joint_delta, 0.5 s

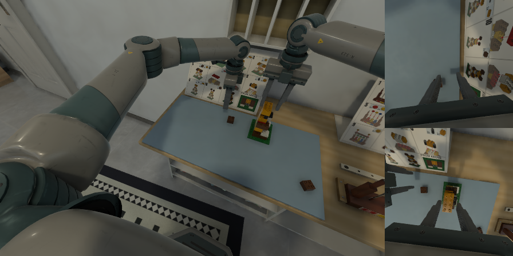R joints 97 14 -92 75 -83 91 61, 689 -34 172, 0 0 -100, 0 -100 0, 48. L joints 90 21 -95 68 92 -85 -36, 742 143 77, 0 -1 -100, 99 13 0, 48. Torso joints 574. Camera 128 35 577, 59 29 -75, 43 -90 0

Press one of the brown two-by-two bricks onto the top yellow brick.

R515659478745507474830500 L499500500499500501499500
